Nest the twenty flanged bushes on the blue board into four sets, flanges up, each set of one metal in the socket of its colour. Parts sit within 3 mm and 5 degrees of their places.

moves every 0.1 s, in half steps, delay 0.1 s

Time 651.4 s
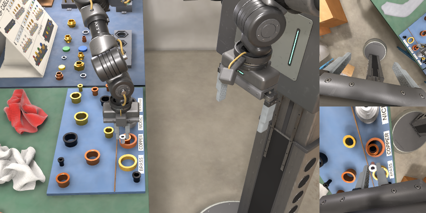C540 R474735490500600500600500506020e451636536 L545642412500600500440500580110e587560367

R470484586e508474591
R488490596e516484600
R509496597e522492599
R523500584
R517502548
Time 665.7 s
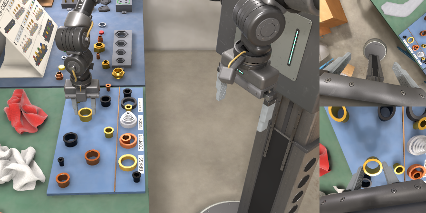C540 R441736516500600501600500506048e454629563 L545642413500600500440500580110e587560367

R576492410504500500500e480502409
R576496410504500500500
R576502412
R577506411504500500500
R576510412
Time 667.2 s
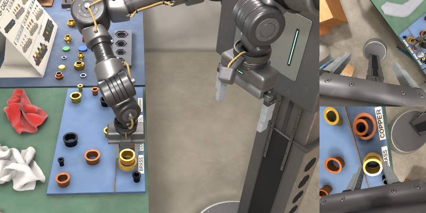C540 R479741474499600508600500506048e454639513 L545642413500600500440500580110e587560367

R501504502
R501508502
R500508500
R501504497
R500504500496500500500
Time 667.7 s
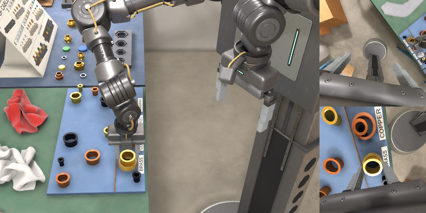C540 R479742474500600508600500506048e455640513 L545642412500600500440500580110e587560367

R501506502490500499500
R499508503488500500500
R499510503490500499500
R501510502
R501510502497500499500
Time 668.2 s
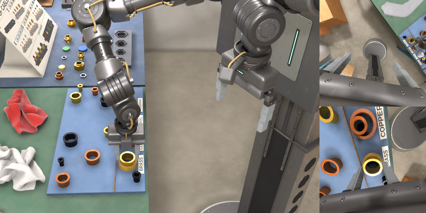C540 R479744474500600501600500506048e454642518 L545642412500600500440500580110e587560367

R500508500
R500506500500500500510
R500502500500500500508
hold
R500500500
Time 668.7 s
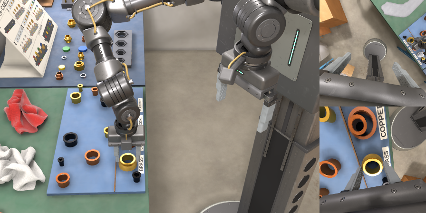C540 R479746474500600500600500506058e454643519 L545642412500600500440500580110e587560367

hold
hold
R500486500
R501474502
R495470508
R488476519
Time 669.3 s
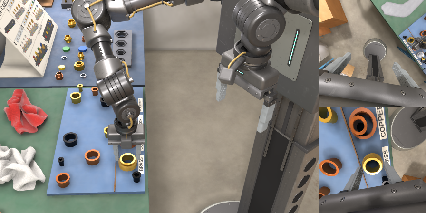C540 R479744474500600500600500506056e454642519 L545642412500600500440500580110e587560367

R476482538
R465486554
R454492575
R445494587
R441496592
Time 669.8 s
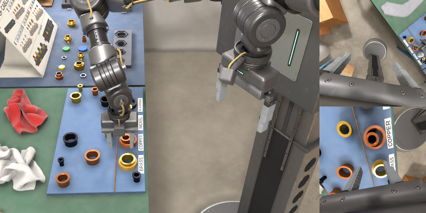C540 R472739484500600500600500506056e451637531 L545642412500600500440500580110e587560367

R441496592e506478599
R441500592e511480592
R441502592e515482587
R441504592e518486580
R439502593
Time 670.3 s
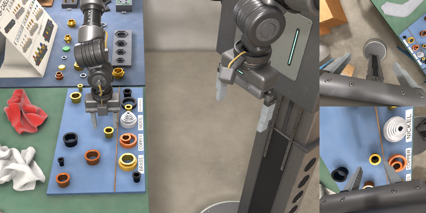C540 R457739506500600500600500506056e453633555 L545642412500600500440500580110e587560367

R439504593
R441504592
R442506593
R441506592
R441506592
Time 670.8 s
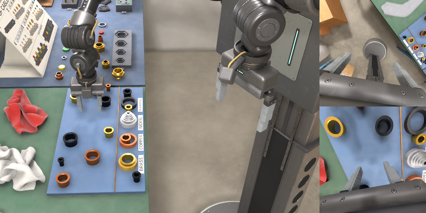C540 R442740529500600500600500506056e458630573 L545642413500600500440500580110e587560367

R442504589
R448504580
R457504568
R470504546
R480502529
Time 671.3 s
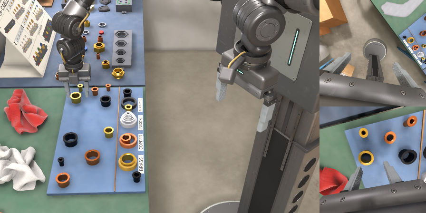C540 R428742550500600500600500506056e462630580 L545642413500600500440500580110e587560367

R491500512
R498500504
hold
hold
R500510500
R500520500e496502489
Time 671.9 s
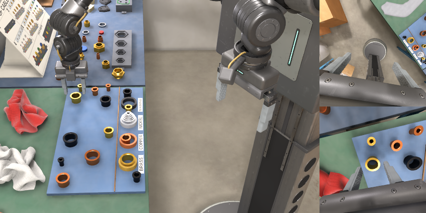C540 R425742554500600500600500506056e462631581 L545642412500600500440500580110e587560367

R500522500
R499514498
R501508502
hold
hold
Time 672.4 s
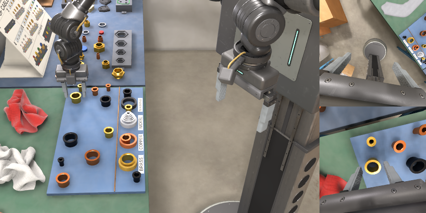C540 R425746554500600500600500506056e461632579 L545642412500600500440500580110e587560367

R500500500500500500474
hold
hold
hold
hold
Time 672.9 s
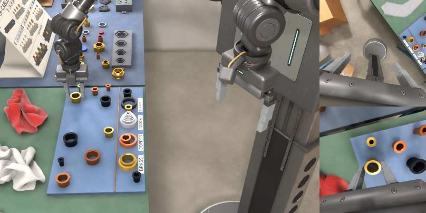C540 R425746554500600500600500506044e461632578 L545642412500600500440500580110e587560367

hold
R502496499
R502484499
R502470499
R505460492
R513458483
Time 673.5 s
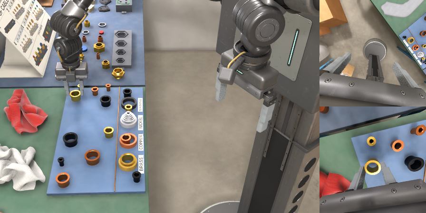C540 R425742554500600500600500506041e461631580 L545642412500600500440500580110e587560367

R524462462
R534468444503500501500
R548476424
R555480413504500500500
R559486408
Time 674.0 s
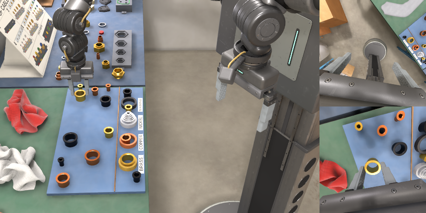C540 R432735543499600501600501506041e461627581 L545642413500600500440500580110e587560367

R560490406
R562496409502500499500e473502439
R561498407503500501500e470500427
R561500407503500501500
R559502408503500498500
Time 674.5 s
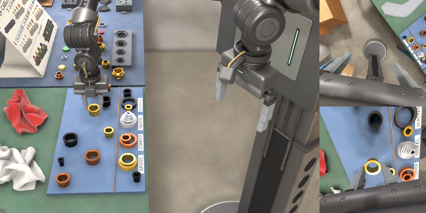C540 R449733518499600504600501506041e455627567 L545642413500600500440500580110e587560367

R559504408
R561504407502500499500
R561506407503500501500
R561508407
R561510407503500501500e499514382
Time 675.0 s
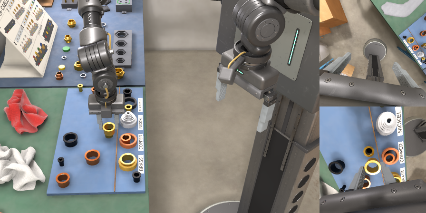C540 R464734496499600506600500505041e451631543 L545642413500600500440500580110e587560367

R560510410e507516384
R551510418502500499500
R546512433502500499500
R530512454
R520510471
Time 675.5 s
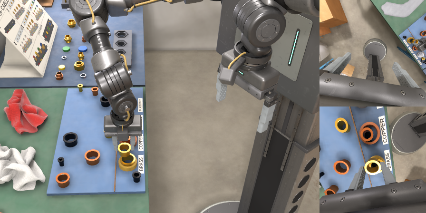C540 R478737476500600508600500505041e453636518 L545642412500600500440500580110e587560367

R509508488
hold
hold
R498498501
hold
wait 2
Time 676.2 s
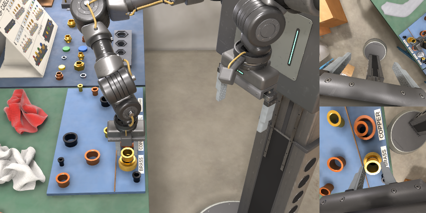C540 R479739474500600508600500505041e454638513 L545642412500600500440500580110e587560367

R500502500
R500506500
R500506500
R499504498
R500506500496500500500
R501508502490500499500
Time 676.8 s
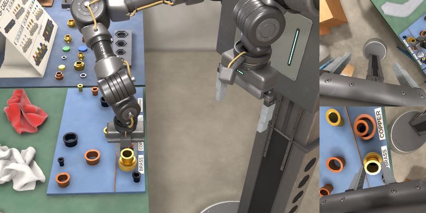C540 R479740473500600508600500505041e454639513 L545642412500600500440500580110e587560367

R502510503488500500500
R499510503488500500500
R501510502
R500510500
R502512499
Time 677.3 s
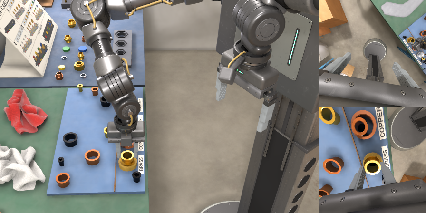C540 R479742474500600500600500505041e453641519 L545642413500600500440500580110e587560367

R500512500
R500508500
R500506500500500500510
R500502500500500500508
hold
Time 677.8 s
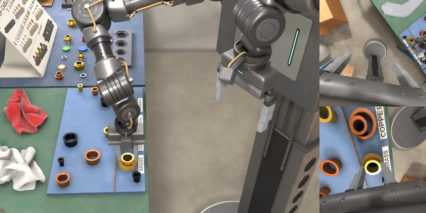C540 R479745474500600500600500506041e454643519 L545642412500600500440500580110e587560367

hold
R500500500
hold
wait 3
R500488500
R499478503
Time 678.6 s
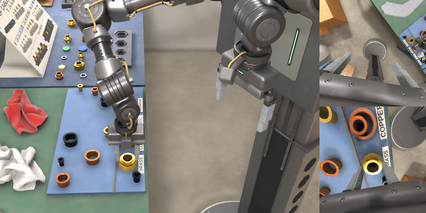C540 R479745474500600500600500506049e454643519 L545642412500600500440500580110e587560367

R496474509
R492482521
R479488538
R468494559
R463498571
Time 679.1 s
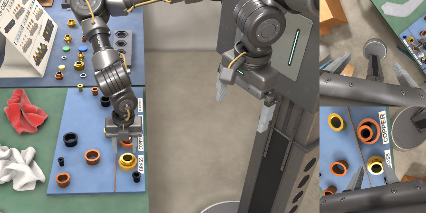C540 R476740479500600500600500506049e452639523 L545642412500600500440500580110e587560367

R461502575
R461504575e500488577
R461506575e503486578
R463506571e507490573
R466506567e509492569
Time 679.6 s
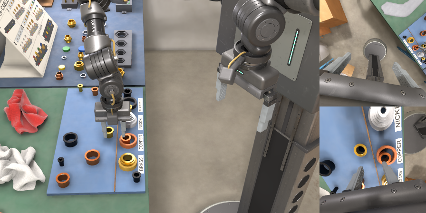C540 R466741497500600500600500506049e451636543 L545642412500600500440500580110e587560367

R473506552
R481506535
hold
hold
hold
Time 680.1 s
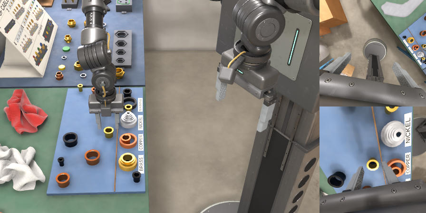C540 R461742507500600500600500506049e453635555 L545642413500600500440500580110e587560367

R500498500
hold
R500506500
R500516500
R502520499
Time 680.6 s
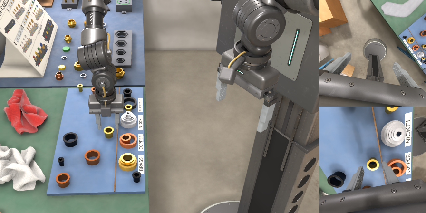C540 R461743507500600500600500506049e453635555 L545642413500600500440500580110e587560367

R500518500
R500512500
hold
hold
hold
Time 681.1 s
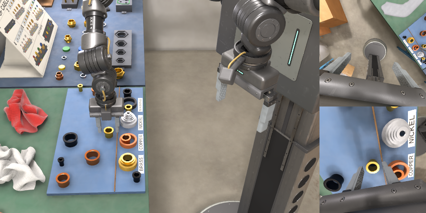C540 R461746507500600500600500506049e453638554 L545642412500600500440500580110e587560367

R500500500500500500474
hold
hold
hold
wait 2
R502492499
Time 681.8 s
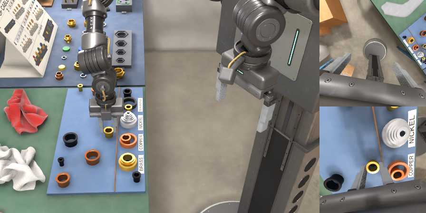C540 R461746507500600500600500506033e453638554 L545642412500600500440500580110e587560367

R502478499
R501466495
R505460490
R514462473502500499500
R523468456504500500500
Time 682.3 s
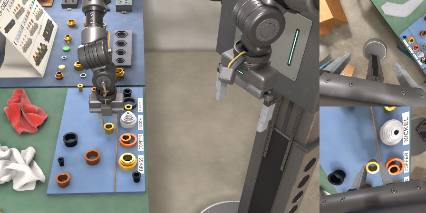C540 R462740506500600500600500505033e453635554 L545642413500600500440500580110e587560367

R532476436505500501500
R540484422507500500500e488498400
R546490414507500500500e494502382
R547496411507500500500e500504381
R546500418506500499500e508508390
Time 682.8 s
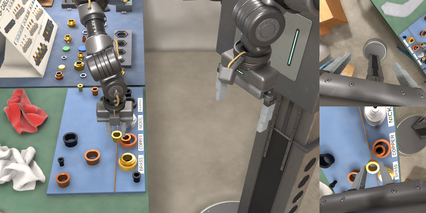C540 R470735490500600505600500505033e451633535 L545642412500600500440500580110e587560367

R539504430504500500500
R531506446503500501500
R518510464
R509508480
R505506492500500500500
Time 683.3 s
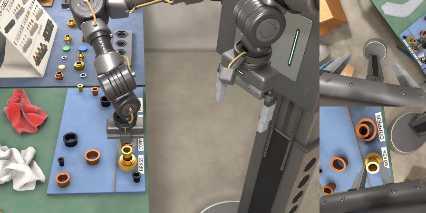C540 R479737474499600509600500505033e454636514 L545642412500600500440500580110e587560367

R502502499
hold
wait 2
R500502500
R500506500
R500508500
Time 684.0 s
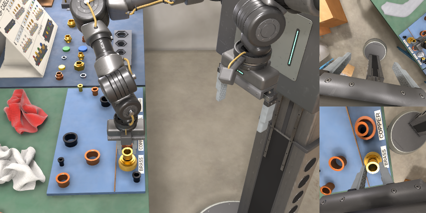C540 R479737474499600509600500505033e454637512 L545642412500600500440500580110e587560367

R499506498
R500506500495500499500
R501508502488500500500
R500510504486500499500
R500510504488500500500
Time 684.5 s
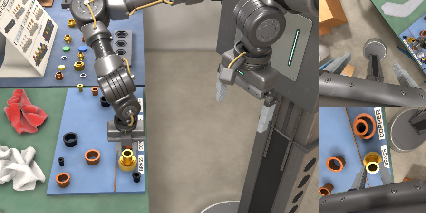C540 R479740474499600504600500506033e454638515 L545642412500600500440500580110e587560367

R499510503
R500512500
R500512500
R500512500
R500508500
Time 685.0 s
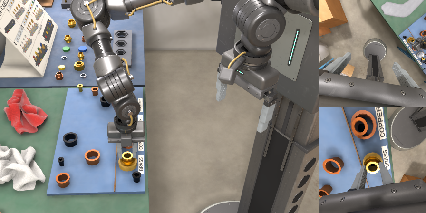C540 R479742474500600500600500505033e453641519 L545642412500600500440500580110e587560367

R501506502500500500510
R501502502500500500508
hold
hold
hold
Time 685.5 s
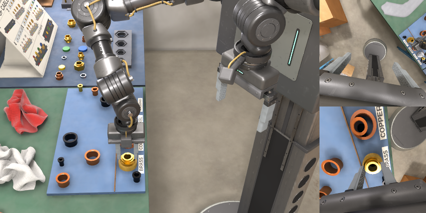C540 R479744474500600500600500505041e454642519 L545642412500600500440500580110e587560367

hold
R500488500
R501476502
R501470509
R499474522
R498478543
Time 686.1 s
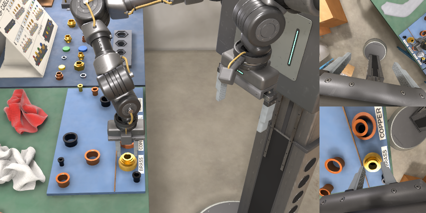C540 R479740475500600500600500505041e453639520 L545642412500600500440500580110e587560367

R498482567
R497488588
R497490604
R497494611e502482611
R497494611e511486615
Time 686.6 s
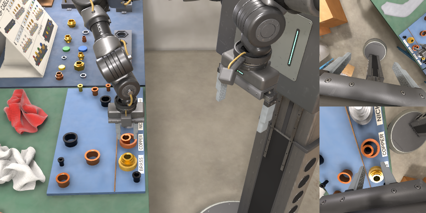C540 R478736492500600500600500505041e451636537 L545642412500600500440500580110e587560367

R499498610e518488620
R499502610
R497504611
R498506609
R498510597
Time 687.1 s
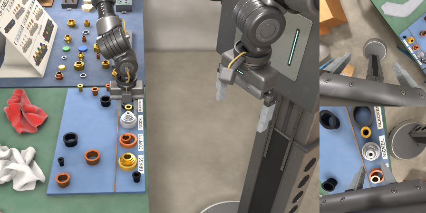C540 R477735517500600500600500505041e456633567 L545642412500600500440500580110e587560367

R499514580
R499518557
R500520535
R499522517
R498518504
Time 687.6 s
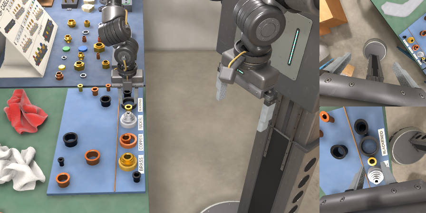C540 R476739538500600500600500505041e465633586 L545642413500600500440500580110e587560367

R499512498
hold
hold
hold
R500510500
R500520500
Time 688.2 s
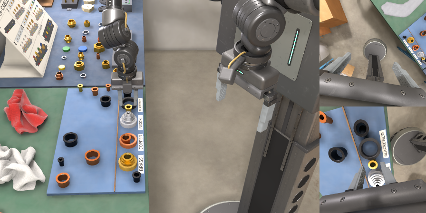C540 R476742538500600500600500505041e465634586 L545642412500600500440500580110e587560367

R503522501
R500516500
R500508500
hold
hold
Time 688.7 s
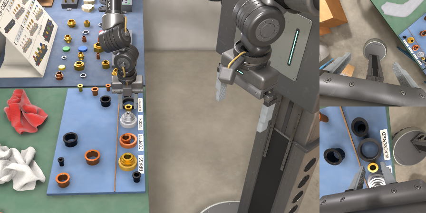C540 R476746538500600500600500505041e465636584 L545642412500600500440500580110e587560367

R502500499500500500474
hold
hold
hold
hold
hold
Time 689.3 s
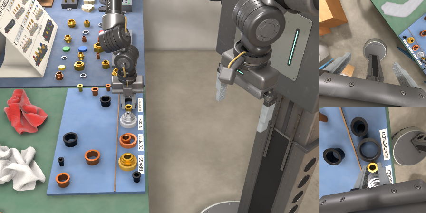C540 R476746538500600500600500505024e465636584 L545642412500600500440500580110e587560367

R500486500
R500462500
R495444496e502468511
R488442488
R478450471
R466460451
